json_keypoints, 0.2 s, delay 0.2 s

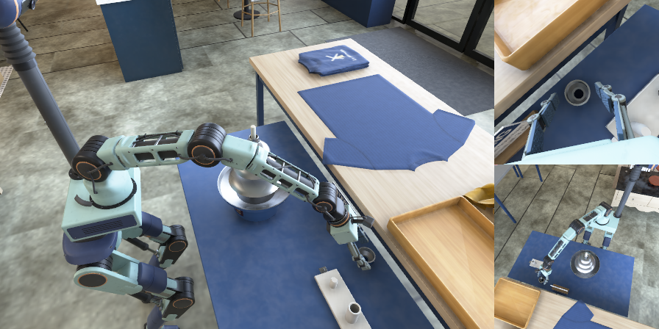R 770 -350 57, 48 -23 -85, -43 -90 0, 85. Base. Camera 305 -819 991, 16 71 -68, 97 -25 -4
{"arm": {"points": [711.8, -322.6, 159.1, 792.2, -302.5, 57.7, 746.9, -397.2, 57.3]}, "base": [0.0, 0.0, 0.000]}

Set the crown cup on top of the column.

{"arm": {"points": [715.4, -324.6, 153.6, 789.0, -319.0, 52.2, 757.5, -384.8, 52.0]}}
